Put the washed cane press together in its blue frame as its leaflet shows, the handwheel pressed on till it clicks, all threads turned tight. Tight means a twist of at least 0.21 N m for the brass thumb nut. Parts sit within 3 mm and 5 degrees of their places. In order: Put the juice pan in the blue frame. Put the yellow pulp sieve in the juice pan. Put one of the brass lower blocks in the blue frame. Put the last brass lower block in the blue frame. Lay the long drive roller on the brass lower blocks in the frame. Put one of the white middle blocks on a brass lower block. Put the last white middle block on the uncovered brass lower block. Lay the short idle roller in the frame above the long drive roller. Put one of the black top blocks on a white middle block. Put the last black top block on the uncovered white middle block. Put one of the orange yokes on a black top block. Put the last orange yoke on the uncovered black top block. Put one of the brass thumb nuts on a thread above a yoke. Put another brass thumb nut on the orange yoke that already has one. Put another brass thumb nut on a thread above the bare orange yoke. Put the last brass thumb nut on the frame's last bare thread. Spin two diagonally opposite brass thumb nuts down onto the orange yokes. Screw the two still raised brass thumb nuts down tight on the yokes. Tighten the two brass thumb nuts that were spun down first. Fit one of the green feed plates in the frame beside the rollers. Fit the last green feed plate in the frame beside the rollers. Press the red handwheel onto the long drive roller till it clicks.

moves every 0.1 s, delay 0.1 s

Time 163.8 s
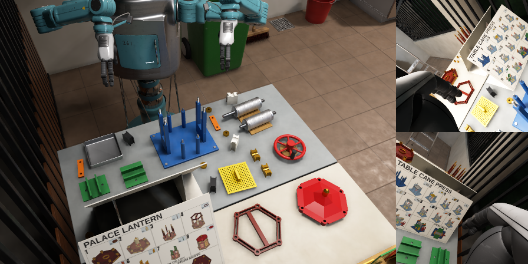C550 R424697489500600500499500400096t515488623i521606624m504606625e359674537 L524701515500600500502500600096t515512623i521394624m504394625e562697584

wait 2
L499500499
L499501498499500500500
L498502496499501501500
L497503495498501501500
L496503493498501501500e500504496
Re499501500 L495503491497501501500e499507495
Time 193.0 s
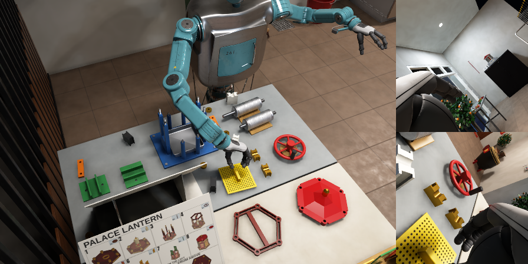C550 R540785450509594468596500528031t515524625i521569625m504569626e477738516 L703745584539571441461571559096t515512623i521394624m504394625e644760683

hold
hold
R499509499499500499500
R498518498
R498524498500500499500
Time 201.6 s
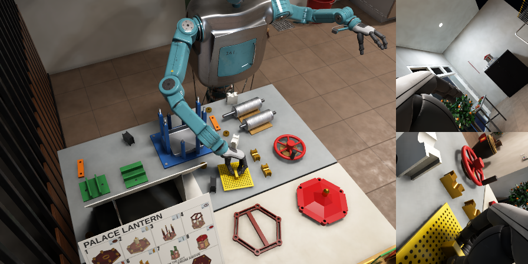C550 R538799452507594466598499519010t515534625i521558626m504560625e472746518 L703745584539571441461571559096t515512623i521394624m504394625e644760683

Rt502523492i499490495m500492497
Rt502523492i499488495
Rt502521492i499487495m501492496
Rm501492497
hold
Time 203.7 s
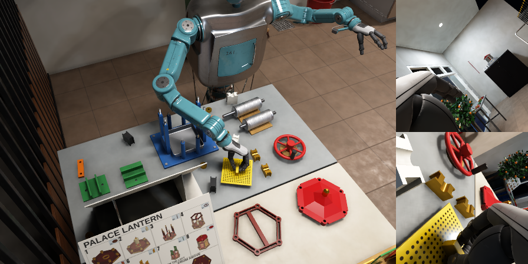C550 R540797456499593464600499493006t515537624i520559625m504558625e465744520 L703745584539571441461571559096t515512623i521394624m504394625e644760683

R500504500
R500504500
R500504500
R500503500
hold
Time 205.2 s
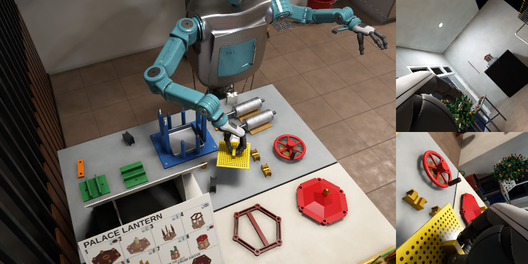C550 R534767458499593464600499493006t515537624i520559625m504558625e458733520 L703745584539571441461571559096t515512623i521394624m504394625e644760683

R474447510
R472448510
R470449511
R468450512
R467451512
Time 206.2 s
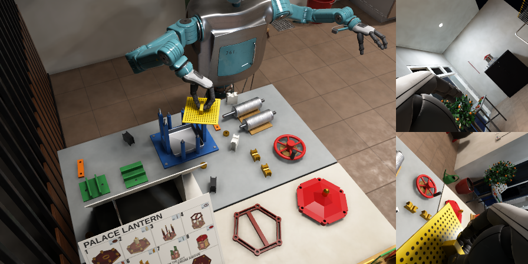C550 R501718470499593464600499494006t515537624i520559625m504558625e441714529 L703745584539571441461571559096t515512623i521394624m504394625e643760683

R487503504
R494506502
hold
hold
R500500500
hold
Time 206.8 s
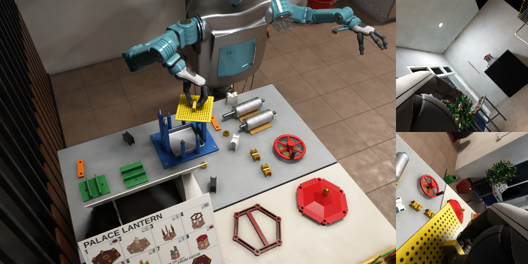C550 R497718472499593464600499494006t515537624i520559625m504558625e438715532 L703745584539571441461571559096t515512623i521394624m504394625e644760683

hold
R500497500 L500497500
R500490501e506500496 L499490501e499500495
R500481502e511498494 L499481501e498496492
R499476501e513492494 L500476501e499489492
R499475500e513489495 L500476501500500500500e500486493
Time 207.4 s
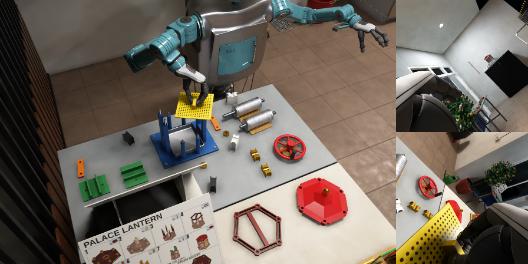C550 R497714472499593464600499494006t515537624i520559625m504558625e440714530 L702740584539571441462571559096t515512623i521394624m504394625e644760681

R501479499e513489495 L500479500e500486494
R501485499e512492496 L501485499e499489495
R501494499e510500496 Le499496494
Re506503497 L500499499
R501501499
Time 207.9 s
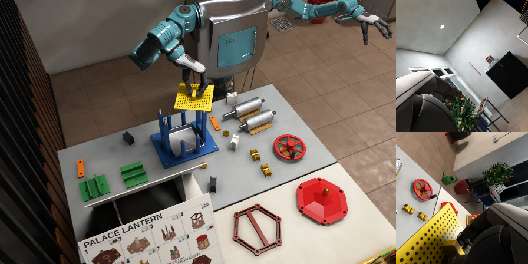C550 R497704472499593464600499493006t515537624i520559625m504558625e447710528 L702731585539571441462571559096t515512623i521394624m504394625e643754678

L500499500500500500500
hold
R500500501
R502507504496499498500t500519493
R504516510491499495500
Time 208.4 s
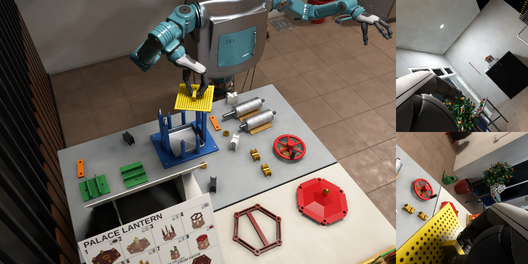C550 R497705472499593464600499493006t515537624i520559625m504558625e447711527 L702731584539571441461571559096t515512623i521394624m504394625e643754678

R506525516488501493500
R509530520486504491500
R511531520488512490500
R512530519492521489500
R514530517496525489500
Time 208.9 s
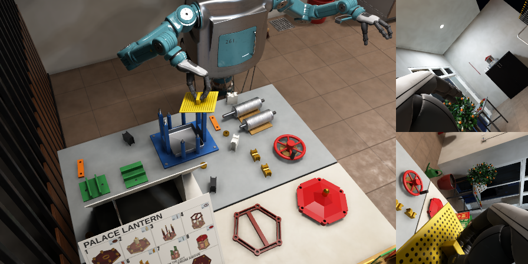C550 R501717479506584446598485487006t515537624i520558625m504558625e429719543 L702731584539571441462571559096t515512623i521394624m504394625e643754678

R515530516499525489500
R512529515502526490500
R505527513504527491500 L500500499
R492517510507528493500i500488496
R479507508510528495500
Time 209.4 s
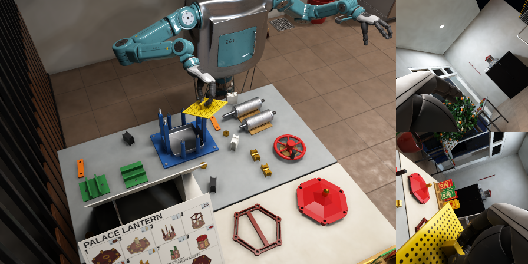C550 R506734488492584447574469440006t515537624i520558625m504558625e426723548 L702731584539571441461571559096t515512623i521394624m504394625e643754678

R472501508512525499500
R469501509513522502500
R469502511514515505500
R469502511515507507500
R475503509513503506500
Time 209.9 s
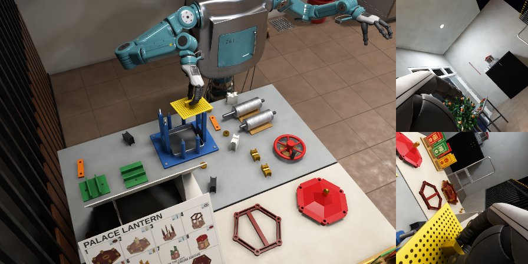C550 R492736493476592470547483413007t515537624i521558625m504558625e426722547 L702731584539571441462571559096t515512623i521394624m504394625e643754678

R484505507509501505500
R493504504
R498502501
hold
hold
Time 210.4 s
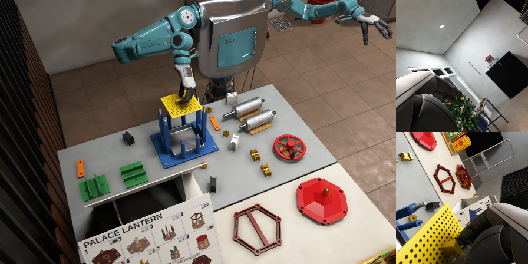C550 R484738497469593483545499411007t515537624i521558625m504558625e424718549 L702731584539571441461571559096t515512623i521394624m504394625e643754678

R500503498501503500500
R501507497502505499500
R501512497t501520493i500489496m500490495
R500518499
R500526501
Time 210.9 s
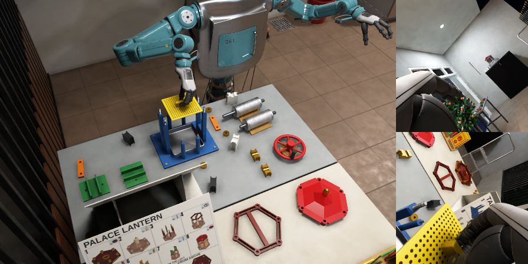C550 R484741496469594486541500409007t515537625i521558625m504558625e425720548 L702731584539571441461571559096t515512623i521394624m504394625e643754678

R500534501
R500539500
R500540500
R500539500
R500539500500500500500
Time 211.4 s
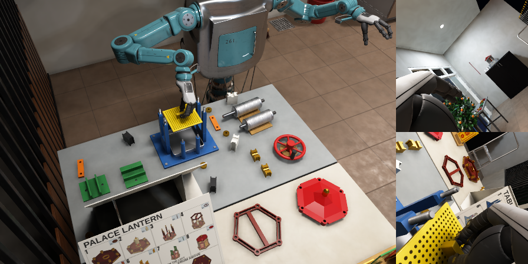C550 R484759496469594486541500409007t515537625i522558625m504558625e422720553 L702731584539571441462571559096t515512623i521394624m504394625e643754678

R500539500
R500540500
R500540501
R500539501
R500535500
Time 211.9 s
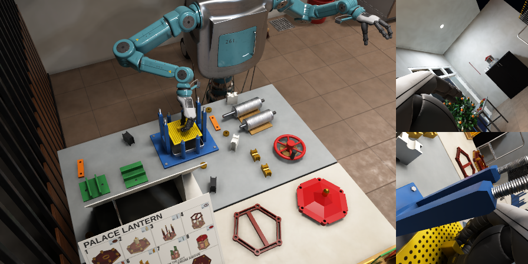C550 R484780496469594486541500409007t515536625i522558625m504558625e422727554 L702731584539571441461571559096t515512623i521394624m504394625e643754678

R500531500
R501524500
R500516501
R500508500
hold
